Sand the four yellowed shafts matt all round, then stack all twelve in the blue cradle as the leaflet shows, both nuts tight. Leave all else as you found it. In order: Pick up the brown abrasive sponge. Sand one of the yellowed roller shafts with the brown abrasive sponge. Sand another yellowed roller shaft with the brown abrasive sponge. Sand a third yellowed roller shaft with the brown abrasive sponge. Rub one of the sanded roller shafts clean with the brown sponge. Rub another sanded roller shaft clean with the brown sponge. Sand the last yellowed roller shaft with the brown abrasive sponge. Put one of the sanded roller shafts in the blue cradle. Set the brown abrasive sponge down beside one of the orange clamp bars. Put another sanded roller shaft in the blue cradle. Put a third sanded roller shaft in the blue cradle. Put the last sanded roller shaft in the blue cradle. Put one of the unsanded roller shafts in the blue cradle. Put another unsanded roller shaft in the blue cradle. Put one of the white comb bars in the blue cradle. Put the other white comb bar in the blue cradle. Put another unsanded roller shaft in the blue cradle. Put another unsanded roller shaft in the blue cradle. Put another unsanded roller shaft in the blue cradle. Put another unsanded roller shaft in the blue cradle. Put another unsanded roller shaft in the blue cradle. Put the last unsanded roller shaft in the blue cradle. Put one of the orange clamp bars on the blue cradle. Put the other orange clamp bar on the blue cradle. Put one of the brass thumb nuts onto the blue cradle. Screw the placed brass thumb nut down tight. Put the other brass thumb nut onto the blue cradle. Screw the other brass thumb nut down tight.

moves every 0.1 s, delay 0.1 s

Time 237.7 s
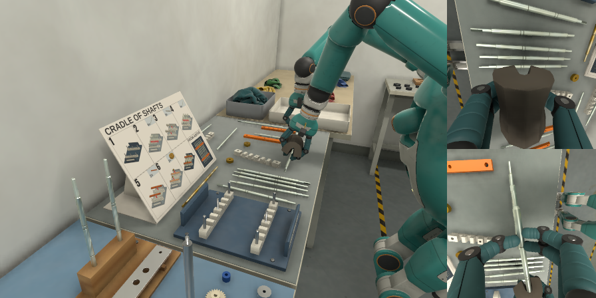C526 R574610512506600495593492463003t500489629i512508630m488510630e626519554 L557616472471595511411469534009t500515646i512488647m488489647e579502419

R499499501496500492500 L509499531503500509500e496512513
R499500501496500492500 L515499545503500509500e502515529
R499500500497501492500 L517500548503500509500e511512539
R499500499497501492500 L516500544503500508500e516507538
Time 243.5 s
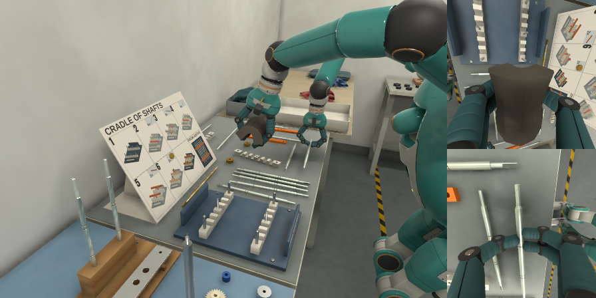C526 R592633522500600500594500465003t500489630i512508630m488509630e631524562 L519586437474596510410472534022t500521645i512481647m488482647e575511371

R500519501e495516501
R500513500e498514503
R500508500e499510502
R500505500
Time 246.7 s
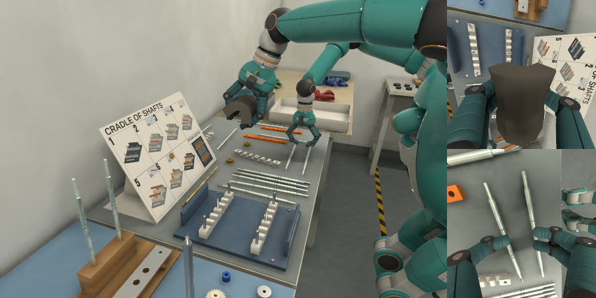C526 R578628520510599488579485441046t500469632i512532635m488532635e625531559 L507561420461591510415460534023t500521646i512480647m488481647e582507359

R468484492493519490500m500509507e482513483 L478455470500500508500e509495492
R480490495496511494500t500494504i500503502m500503502e488509488 L480459473499500508500
R492496498498505497500e495504494 L486470480499499506500
R497498500500502500500 L491480487500499504500
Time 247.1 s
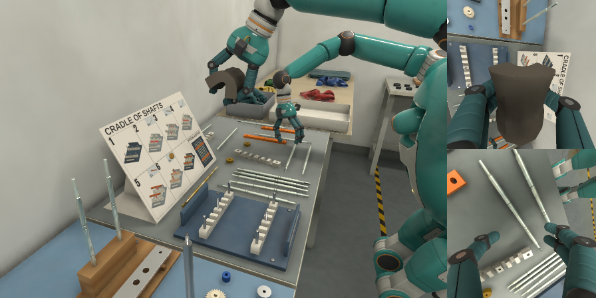C526 R566622516520595476560469426075t500454646i512546647m488546646e619536553 L498542407450586509420450533023t500521646i512480647m488481647e585505357

Rt500499500 L496491494
hold
hold
hold
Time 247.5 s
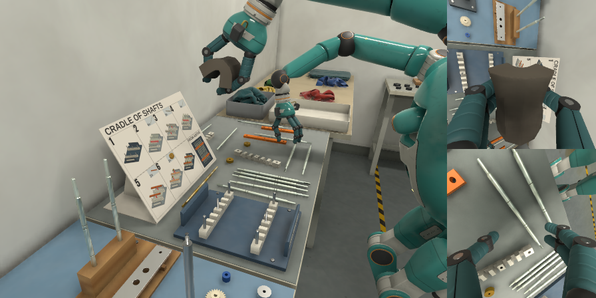C526 R566622516519595476559469425076t500453646i512546646m488546646e619535553 L497539405449585509421449533023t500521646i512480647m488481647e586505357

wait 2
B503501504
B511506513
L498501500 B521512525
B531519537
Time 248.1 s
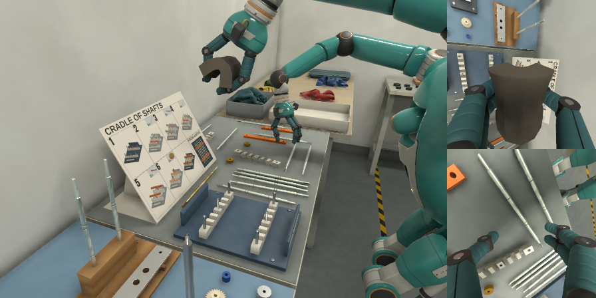C526 R563621514519595476560469426076t500453646i512546646m488546646e616535552 L496538402448585508420448532023t500521646i512480647m488481647e585505355

B540525548
B546529557
B551533563
B553535566
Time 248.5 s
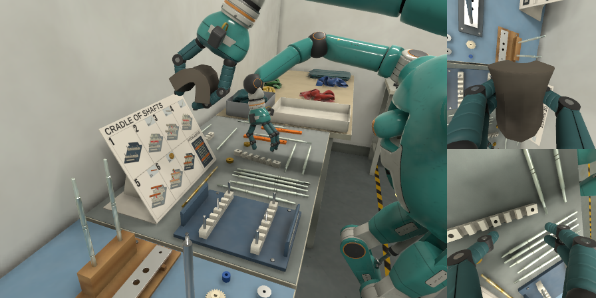C526 R531622490523595480571469437076t500453646i512546646m488546646e572535533 L483539368448585500416449518023t500521646i512480647m488481647e579505333

B554535568
B553534566
B550532562
B545529556
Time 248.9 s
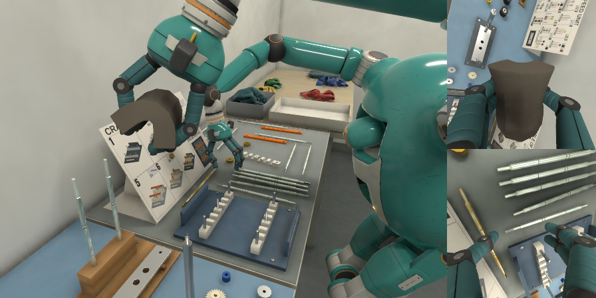C526 R498622453527595485583469453076t500453646i512546646m488546646e530535503 L475539324449585489414449501023t500521646i512480647m488481647e576505309

B539524548
B530519538
B521513526
B511506513
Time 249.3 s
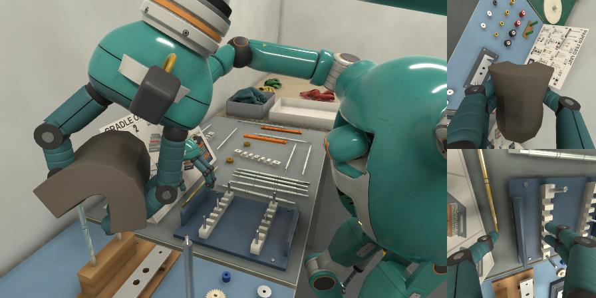C526 R480622424529595489588469464076t500453646i512546646m488546646e508535482 L475539293451585483415449489023t500521646i512480647m488481647e577505295

R502499502
hold
hold
hold
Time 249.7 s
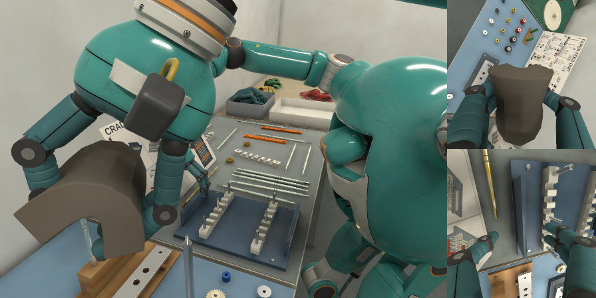C526 R479622422529595489589469465076t500453646i512546646m488546646e507535481 L476539291451585482415449488023t500521646i512480647m488481647e577505294

hold
hold
hold
hold
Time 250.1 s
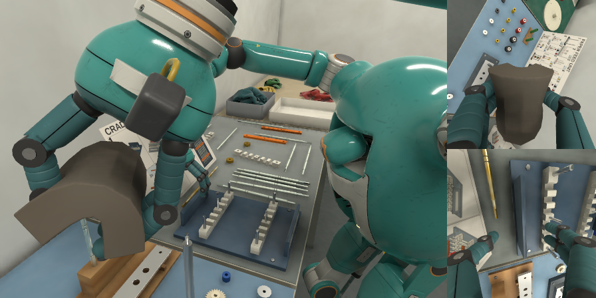C526 R479622422529595489589469465076t500453646i512546646m488546646e507535481 L476539291451585482415449488023t500521646i512480647m488481647e577505294

hold
R500501500
R502505500
R504510500
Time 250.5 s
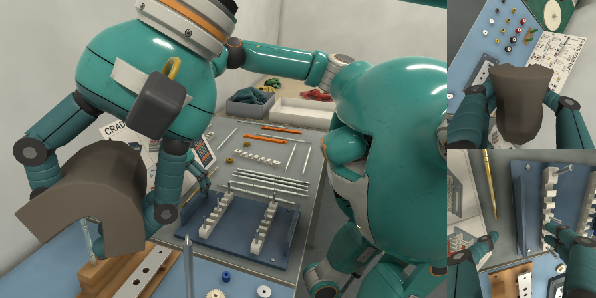C526 R479622422528595489589469465076t500453646i512546646m488546646e507536481 L476539291451585482415449488023t500521646i512480647m488481647e577505294

R505517500
R505520500
R504518500
R502513501
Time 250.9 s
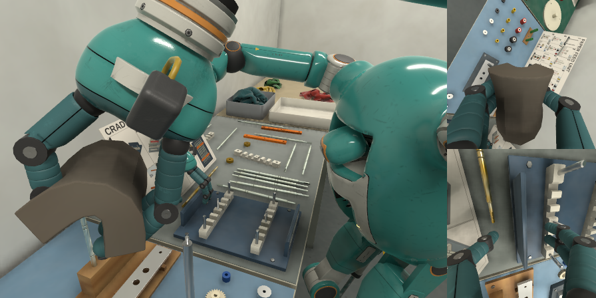C526 R482629422529595489589469465076t500453646i512546646m488546646e506540481 L476539291451585482415449488023t500521646i512480647m488481647e577505294

R503508506
R504504511e501496507
R505501514
R506500514
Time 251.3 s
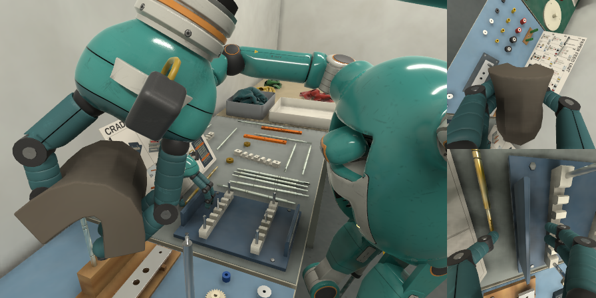C526 R483632425528595489589469465076t500453646i512546646m488546646e507539484 L476539291451585482415449488023t500521646i512480647m488481647e577505294

R506500515
R506500514
R506500514
R506500515
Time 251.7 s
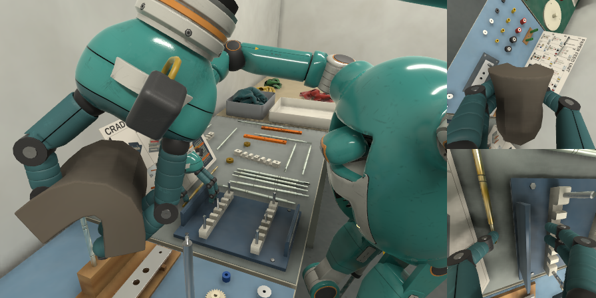C526 R485632430528595489589469465076t500453646i512546646m488546646e508538489 L476539291451585482415449488023t500521646i512480647m488481647e577505294

R506500515
R507500515
R506500515
R506500515e504495510
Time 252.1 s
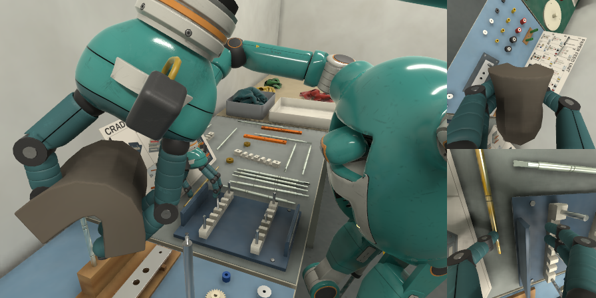C526 R488632438528595489589470465076t500453646i512546646m488546646e510537496 L476539291451585482415449488023t500521646i512480647m488481647e577505294

R506500515
R506500514
R506501515
R506500515
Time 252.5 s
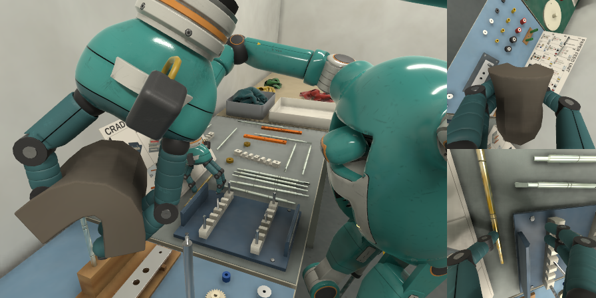C526 R490632443528595489589470465076t500453646i512546646m488546646e511535500 L476539291451585482415449488023t500521646i512480647m488481647e577505294

R506500515
R506500514500500499500
R506500514
R507500515e506495510
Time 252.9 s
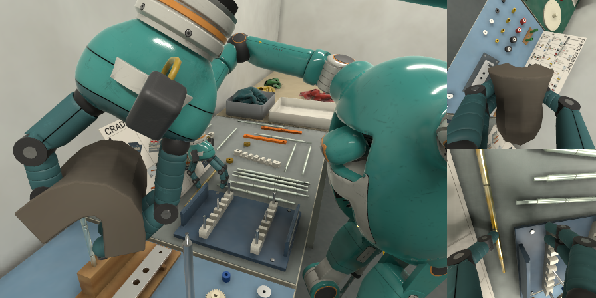C526 R493632450529595488589469465076t500453646i512546646m488546646e515534507 L476539291451585482415449488023t500521646i512480647m488481647e577505294

R507500515
R506500514
R504501511
R503501508
